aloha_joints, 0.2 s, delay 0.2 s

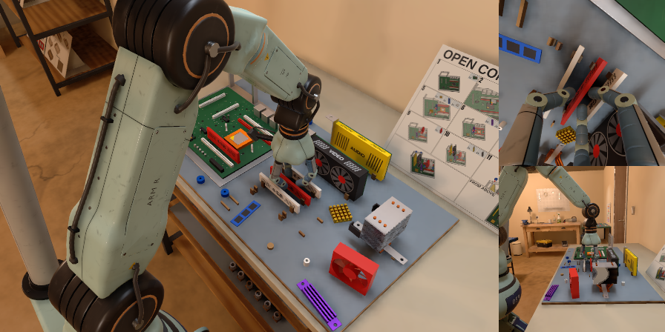R joints -12 16 111 -3 43 14, 415 94 46, 1 0 -100, 100 0 1, 24, tips 0 -20 147, 17 10 147, -17 10 147. Torso joints 208. Base. Camera -29 -344 726, 42 56 -71, 78 -63 -4
[-0.214, 0.271, 1.943, -0.051, 0.747, 0.245, 0.17, 0.000, -0.020, 0.147, 0.017, 0.010, 0.147, -0.017, 0.010, 0.147, 0.208, 0.000, 0.000, 0.000]

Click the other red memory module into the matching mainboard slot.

[-0.214, 0.270, 1.944, -0.051, 0.747, 0.244, 0.09, 0.000, -0.014, 0.147, 0.013, 0.007, 0.147, -0.013, 0.007, 0.147, 0.208, 0.000, 0.000, 0.000]
